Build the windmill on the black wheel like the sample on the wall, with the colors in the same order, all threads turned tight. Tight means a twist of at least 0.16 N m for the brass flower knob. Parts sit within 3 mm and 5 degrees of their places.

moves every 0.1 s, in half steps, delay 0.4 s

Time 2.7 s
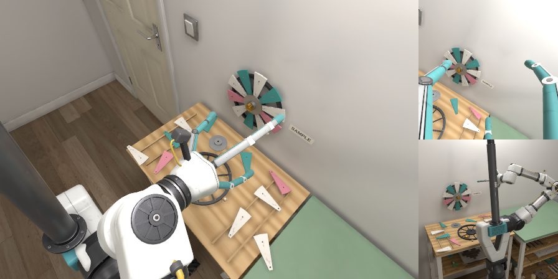C556 R521598316564530571574499433175t500404700i583548700m417548700e507594185

R496498500
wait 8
R496494502
R496482502t500506500i495497500m505497500
R496472500t500512500i490494500m510494500
R496474500t500512500i490494500m510494500
Rt500511500i491495500m509495500
Rt500511500i490495500m510495500
Rt500511500i491495500m509495500
Rt500511500i491495500m509495500
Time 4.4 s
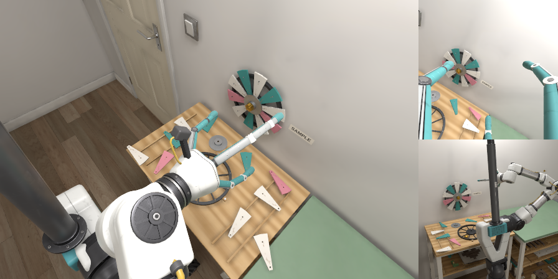C556 R522595317564530571574499433165t500411700i577544700m423544700e506593185

Rt500511500i491494500m509494500
Rt500511500i491494500m509494500
R496496500t500511500i490494500m510494500
R493494499t500511500i490495500m510495500
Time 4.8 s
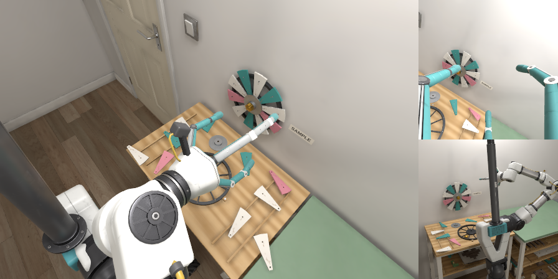C556 R522594317564530571574499433135t500427700i564537700m436537700e506593185

Rt500511500i490495500m510495500
R494496501t500512500i490494500m510494500
Rt500512500i490494500m510494500
Rt500512500i490494500m510494500
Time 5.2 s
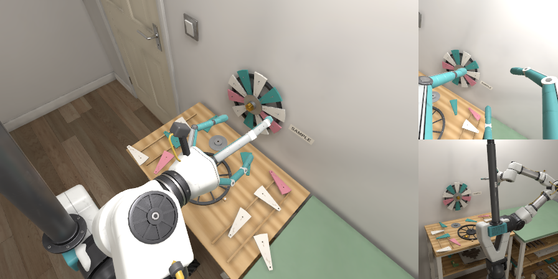C556 R521594317564530571574499433107t500441700i553530700m447530700e506593185

Rt500505500i491495500m509495500
Rt500504500i495497500m505497500
Rt500505499i496497499m504497499
R497498499t500501500i499499500m501499500
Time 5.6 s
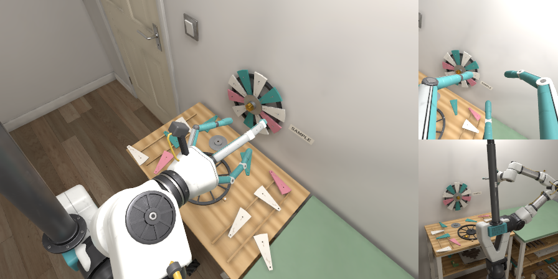C556 R521593317564530571574499433076t500457700i539523700m461523700e506593185

R500498496
R509500491501502502500t500498500
R519502484504504503500
R529504474505508506500e511536477
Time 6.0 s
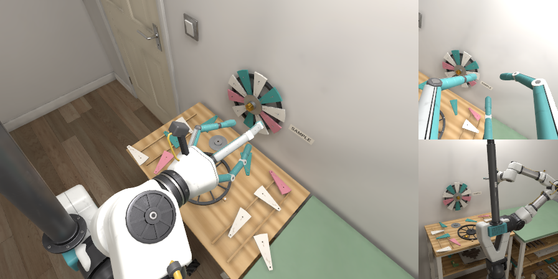C556 R521593317564530571574499433058t500465700i531518700m469518700e506593185

R539508467506508508500e510546470
R545512460507510510500e512554465
R552520456509510513500e518566464
R560528454510510515500e523576466
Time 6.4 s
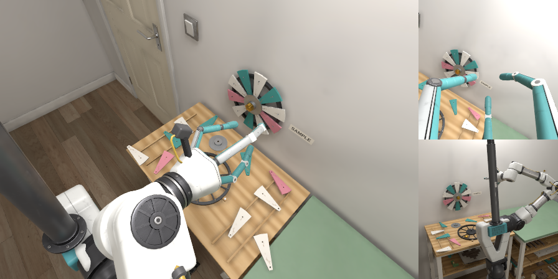C556 R523594315564530571574500433058t500464699i531517700m469517700e507594185

R562536455511510517500e529586468
R562544458512508519500e531594473
R557556467511506521500e539602480
R551564477509502522500e545610486
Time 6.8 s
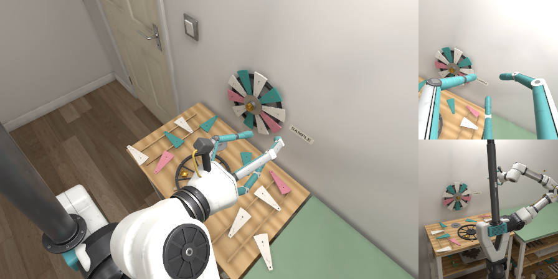C556 R531596309566531568570507429058t500464699i531517700m469517700e508602179

R545574491507500523500e555612502
R535580507505496524500e559610515
R522584527505492524500e566612529
R508586547503486523500e569608544
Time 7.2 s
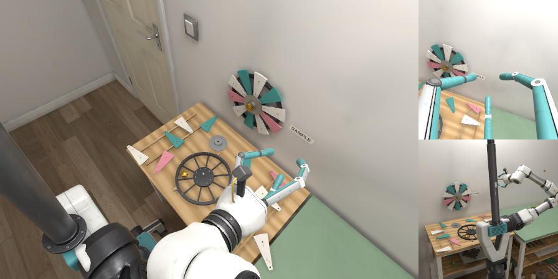C556 R543604301566533568565520427058t500464699i531517700m469517700e513617174

R490586565501480520500e577602564
R474582582497476517500e580594583
R455574597495472512500e582584595
R436568613491468509500e579558608
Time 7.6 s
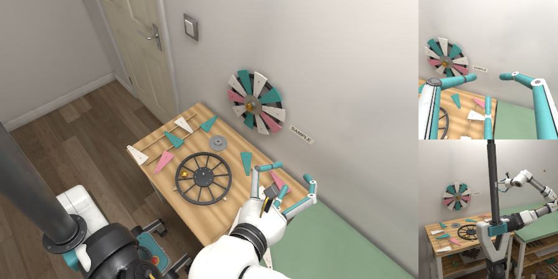C556 R550619301559540571563533429058t500464699i531517700m469517700e521634175

R420566616489466505500e563532603
R405560613487464500500e555514604
R395558607482462496500e549500607
R391556600479462490500e543486608
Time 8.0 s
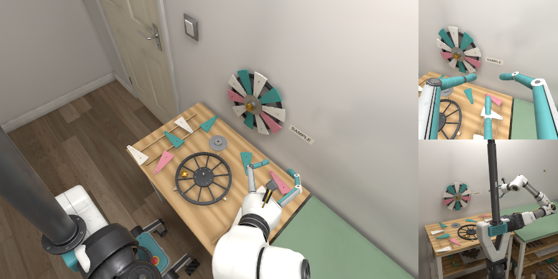C556 R546635314544546577568540438058t500464699i531517700m469517700e535651189

R388554590479464486500e536474607
R388552576480466483500e526466605
R392552566478468479500e522458601
R399552553478470478500e514450594
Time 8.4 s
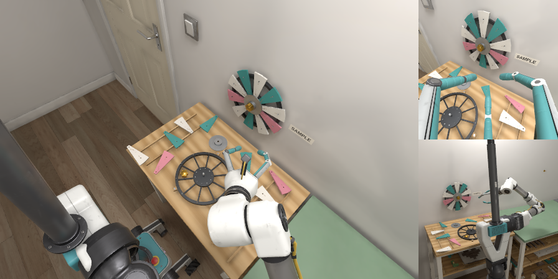C556 R530647334527553581579536450058t500464699i531517700m469517700e547655210

R410552543478472475500e505444585
R421550531480474474500e498444572
R436546523480478474500e497446564
R447542515481482476500e491446558
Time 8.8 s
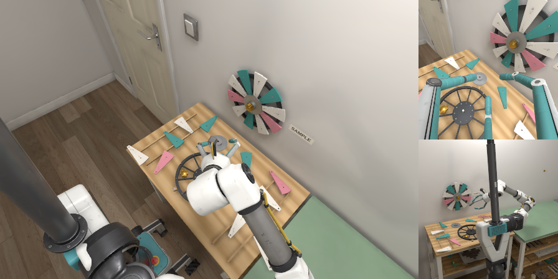C556 R511657348516561578591522465058t500464699i531517700m469517700e552649232

R456538511484484477500e489452550
R465534506487488478500e489456541
R475528504488490481500e492466529
R483522502491492487500e491476518
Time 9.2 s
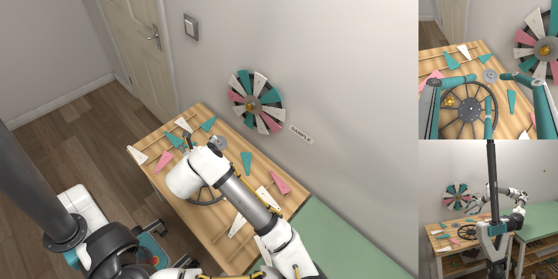C556 R497667354514568572597504478058t500464699i531517700m469517700e553638248

R487514500493494490500e496484509
R491508500
hold
hold
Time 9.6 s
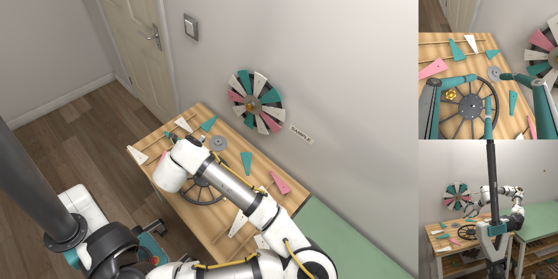C556 R491674355518572567598489486058t500464699i531517700m469517700e550629257

R497498499
hold
hold
R487494496492492502500t500503500i496498500m503498500
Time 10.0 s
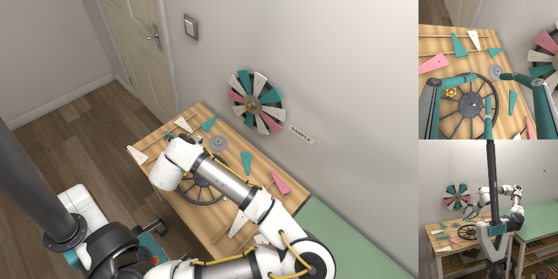C556 R489676355519573566598484489058t500464699i531517700m469517700e549626260

R474492493483480502500t500509500i492496500m508496500
R461504488470466504500t500503500i495497499m505497499
R452528489462456505500t500516496i480488494m521488494
R451556491453448504500t500503500i497498500m503498500
R457576495447442502500t500502501m499501501
R466590499446440496500i507504503m493504503
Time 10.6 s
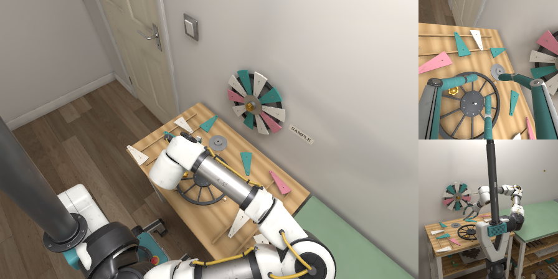C556 R488676354516576563599484494050t500468699i527515700m473516700e549626260

R474596502446440491500
R481594503451442487500
R485586505454446485500e471526589
R489570505463456485500
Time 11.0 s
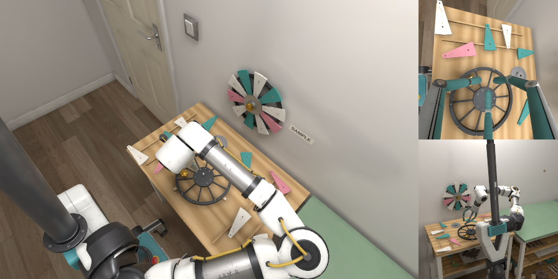C556 R479685351499590543596489526033t500476699i519511699m481511699e549631267

R493552504473466487500
R495530503485480492500
R498514501
R499502498499498498500
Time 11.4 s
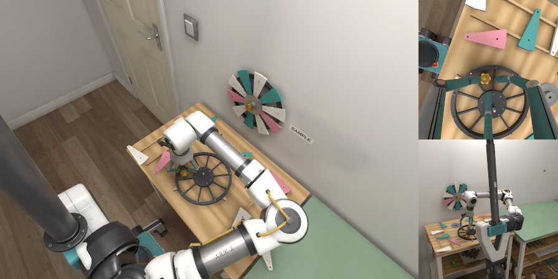C556 R475702349495599512580497560036t500475699i521512700m479512700e545638283

hold
R497498499
hold
R498510501
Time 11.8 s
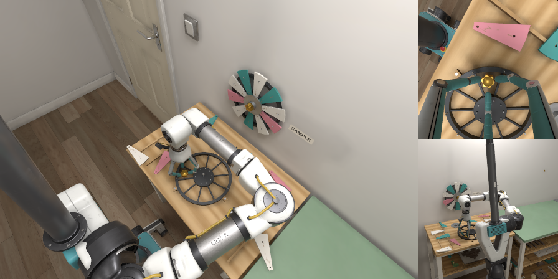C556 R475709349500600499569501572036t500475699i521512700m479512700e541639291

R497520499
R499528498
R497524499502498499500
R498516501
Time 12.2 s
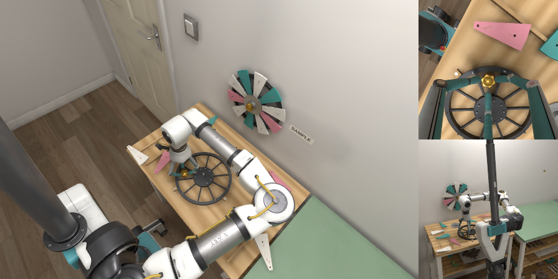C556 R475709349500600500570500572036t500475699i521512700m479512700e541639291

hold
hold
hold
Ri497499500m503499500
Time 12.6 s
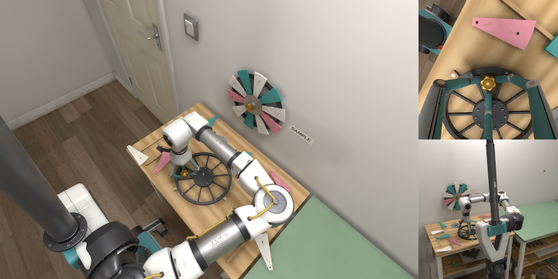C556 R475714349500600500569500572036t500476699i521512700m479512700e542642291

Ri495498500m505497500
Ri495498500
Ri500500499m505497500
Rt500502500i496497499m504498499
Rt500507498i489493496m510495496
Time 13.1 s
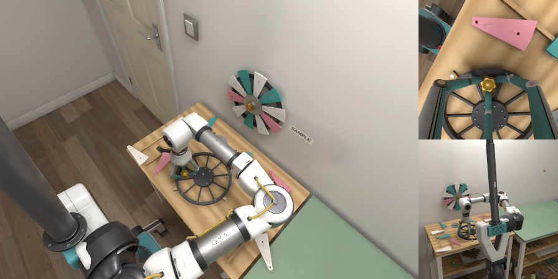C556 R475714349500600500569500572033t500477699i520511700m480512700e542642291

Rt500513497i482490494m516491494
Rt500513496i481490493m517490493
R497496499t500508498i487493496m511494496
R497490499
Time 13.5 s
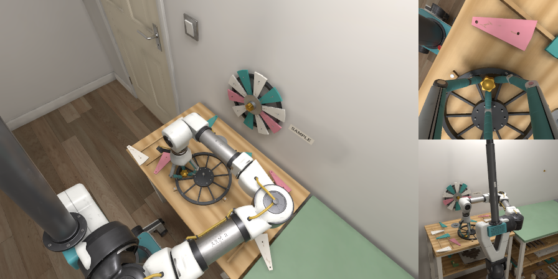C556 R475714349500600500569500572030t500477699i519511700m483510700e542642291

R497482499
R496472502
R496468502
R496474502
